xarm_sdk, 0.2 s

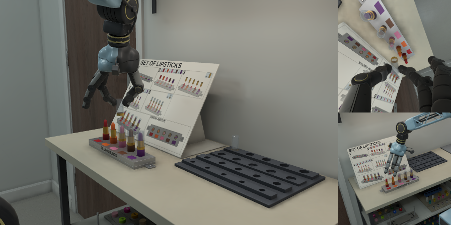R 554 293 159, 19 28 -94, -73 69 6, 14, tips 0 -19 175, 30 95 176, 0 18 177, -30 97 176. Camera -8 -517 327, 67 71 -21, 73 -69 0
arm.set_servo_cartesian([554.1, 293.4, 159.2, 176.2, 19.4, -134.6])
arm.set_gripper_position(77)
arm.move_thumb(0.0, -18.9, 174.9)
arm.move_index(30.3, 94.8, 176.4)
arm.move_middle(0.0, 18.3, 177.0)
arm.move_ring(-30.3, 97.1, 175.6)

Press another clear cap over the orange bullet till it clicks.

arm.set_servo_cartesian([541.5, 315.2, 145.0, 176.2, 19.9, -133.6])
arm.set_gripper_position(0)
arm.move_thumb(0.0, 13.3, 157.9)
arm.move_index(30.3, 94.7, 176.5)
arm.move_middle(0.0, -29.9, 146.6)
arm.move_ring(-30.3, 96.5, 175.6)
